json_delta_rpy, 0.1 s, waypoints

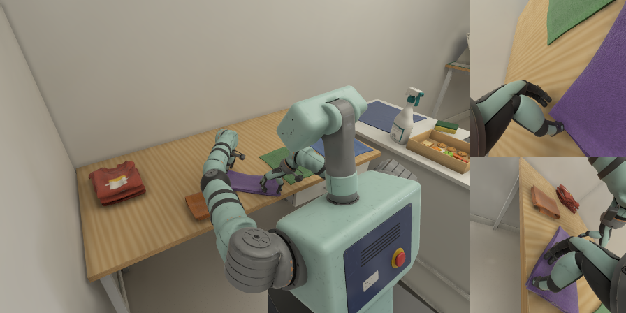R 478 -126 801, 1 2 -100, 72 69 2, 37, tips 13 14 104, 18 64 105, 3 63 105. L 697 -59 810, 4 27 -96, -64 75 18, 42, tips 12 -12 104, 17 -67 105, 3 -66 105. Base. Camera -162 439 1523, 71 -44 -55, -55 -83 -4

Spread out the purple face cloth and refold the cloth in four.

{"right": {"position": {"x": -0.5, "y": 0.6, "z": -1.0}, "rotation": {"roll": -0.9, "pitch": -0.3, "yaw": 0.1}, "thumb": {"thumb_x": 0.0, "thumb_y": 0.2, "thumb_z": 0.2}, "index": {"index_x": 0.2, "index_y": -0.2, "index_z": -0.1}, "middle": {"middle_x": -0.1, "middle_y": 0.6, "middle_z": 0.1}}, "left": {"position": {"x": 1.4, "y": -0.9, "z": 1.3}, "grip": 0.50, "thumb": {"thumb_x": 0.3, "thumb_y": -0.4, "thumb_z": 0.2}, "index": {"index_x": 0.1, "index_y": 0.2, "index_z": 0.4}, "middle": {"middle_x": 0.0, "middle_y": 0.1, "middle_z": 0.1}}}
